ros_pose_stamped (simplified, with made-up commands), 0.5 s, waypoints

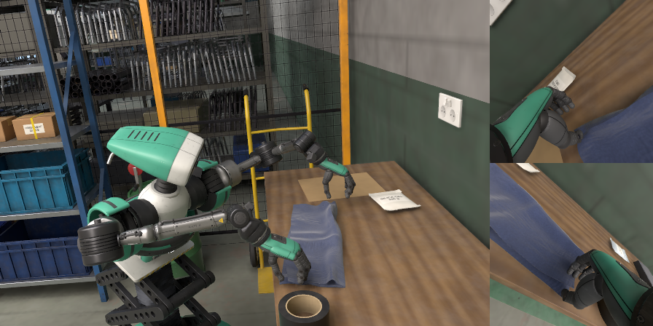R 659 -46 21, 6 4 -100, 80 59 7, 31, tips 15 24 124, 21 69 126, 4 70 125, -12 71 121, -27 73 109. L 569 399 62, 0 1 -100, -84 -54 0, 47, tips 15 -16 125, 21 -78 126, 4 -78 126, -13 -78 121, -27 -80 109. Camera 1200 -800 642, -62 72 -31, 77 63 -10
right_pose: {position: {x: 0.6593, y: -0.0461, z: 0.0211}, orientation: {x: 0.450, y: 0.893, z: 0.029, w: 0.018}}
right_gripper: {position: 0.0310}
right_thumb: {thumb_x: 0.0153, thumb_y: 0.0237, thumb_z: 0.1242}
right_index: {index_x: 0.0209, index_y: 0.0693, index_z: 0.1257}
right_middle: {middle_x: 0.0040, middle_y: 0.0701, middle_z: 0.1255}
right_ring: {ring_x: -0.0125, ring_y: 0.0707, ring_z: 0.1215}
right_little: {little_x: -0.0274, little_y: 0.0728, little_z: 0.1095}
left_pose: {position: {x: 0.5692, y: 0.3987, z: 0.0617}, orientation: {x: -0.877, y: 0.481, z: 0.002, w: 0.004}}
left_gripper: {position: 0.0472}
left_thumb: {thumb_x: 0.0146, thumb_y: -0.0158, thumb_z: 0.1246}
left_index: {index_x: 0.0209, index_y: -0.0780, index_z: 0.1256}
left_middle: {middle_x: 0.0037, middle_y: -0.0779, middle_z: 0.1255}
left_ring: {ring_x: -0.0128, ring_y: -0.0784, ring_z: 0.1214}
left_little: {little_x: -0.0273, little_y: -0.0802, little_z: 0.1094}

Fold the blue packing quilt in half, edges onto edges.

right_pose: {position: {x: 0.6596, y: -0.0459, z: 0.0145}, orientation: {x: 0.450, y: 0.893, z: 0.029, w: 0.018}}
right_gripper: {position: 0.0314}
right_thumb: {thumb_x: 0.0154, thumb_y: 0.0234, thumb_z: 0.1243}
right_index: {index_x: 0.0208, index_y: 0.0695, index_z: 0.1257}
right_middle: {middle_x: 0.0040, middle_y: 0.0703, middle_z: 0.1255}
right_ring: {ring_x: -0.0125, ring_y: 0.0706, ring_z: 0.1215}
right_little: {little_x: -0.0276, little_y: 0.0729, little_z: 0.1094}
left_pose: {position: {x: 0.5692, y: 0.3985, z: 0.0617}, orientation: {x: -0.877, y: 0.481, z: 0.002, w: 0.004}}
left_gripper: {position: 0.0470}
left_thumb: {thumb_x: 0.0147, thumb_y: -0.0156, thumb_z: 0.1246}
left_index: {index_x: 0.0209, index_y: -0.0772, index_z: 0.1256}
left_middle: {middle_x: 0.0038, middle_y: -0.0780, middle_z: 0.1255}
left_ring: {ring_x: -0.0127, ring_y: -0.0786, ring_z: 0.1214}
left_little: {little_x: -0.0270, little_y: -0.0805, little_z: 0.1093}
